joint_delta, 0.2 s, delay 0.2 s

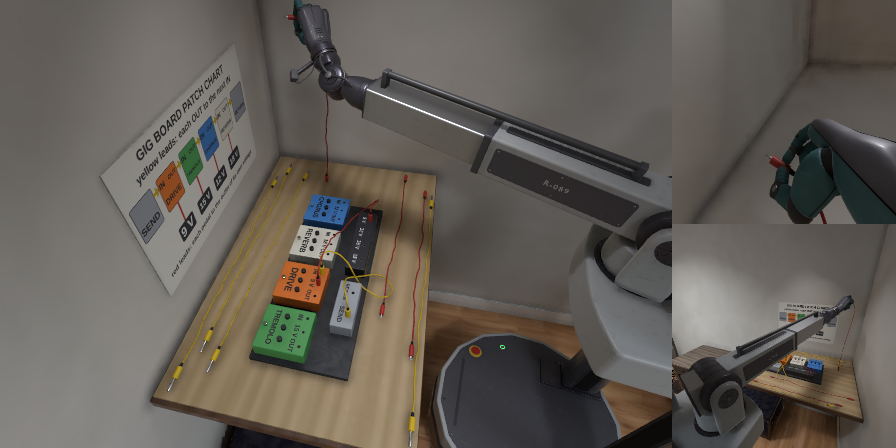R joints 15 95 256 -134 -39 127, 918 -327 551, 71 -70 -12, 6 -12 99, 0, tips 19 38 104, 19 58 104, 7 32 69, -8 29 64, -17 31 56. Torso joints 695. Base. Camera 454 648 902, 24 -65 -72, -94 -34 -1

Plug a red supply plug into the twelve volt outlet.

R500500499501500499500t501507496i500497499m500500500r499500500l501500501
